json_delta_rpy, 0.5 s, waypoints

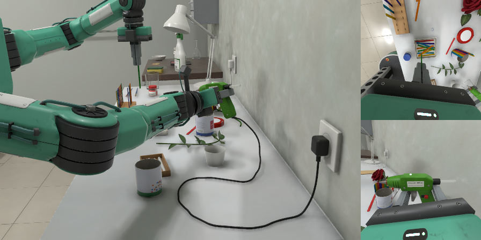R 735 241 181, 68 73 -3, 69 -62 37, 55. L 454 453 260, 1 1 -100, 97 -25 0, 1. Base. Camera 636 -802 438, -3 95 -30, 100 2 -4

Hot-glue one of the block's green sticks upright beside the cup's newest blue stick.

{"right": {"position": {"x": 0.3, "y": -0.2, "z": 0.0}, "rotation": {"roll": 0.1, "pitch": -0.1, "yaw": 0.0}}, "left": {"position": {"x": 154.6, "y": -128.6, "z": 9.2}, "rotation": {"roll": -0.7, "pitch": -0.1, "yaw": -15.2}, "grip": 0.00}, "base": {"forward": 0.0, "left": -0.1, "turn_left": 0.0}}
